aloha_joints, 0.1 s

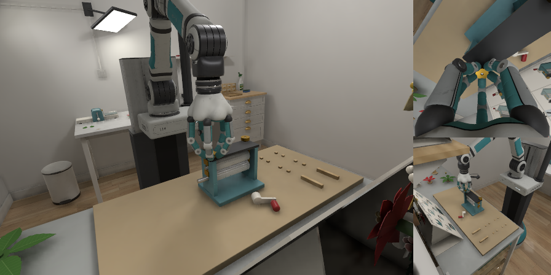R joints 6 20 99 0 60 -3, 588 -60 161, 0 -1 -100, 100 -5 0, 20, tips 0 -18 146, 17 -5 147, 11 14 146, -11 15 146, -18 -5 146. Torso joints 656. Base. Camera 1000 -302 373, -82 46 -34, 50 86 -6
[0.113, 0.356, 1.736, -0.005, 1.047, -0.056, 0.13, 0.000, -0.018, 0.146, 0.017, -0.005, 0.147, 0.011, 0.014, 0.146, -0.011, 0.015, 0.146, -0.018, -0.005, 0.146, 0.656, 0.000, 0.000, 0.000]

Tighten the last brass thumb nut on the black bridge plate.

[0.116, 0.356, 1.735, 0.004, 1.048, 0.384, 0.03, 0.000, -0.004, 0.139, -0.002, -0.001, 0.136, 0.000, 0.002, 0.137, 0.000, 0.001, 0.137, 0.001, -0.002, 0.136, 0.657, 0.000, 0.000, 0.000]
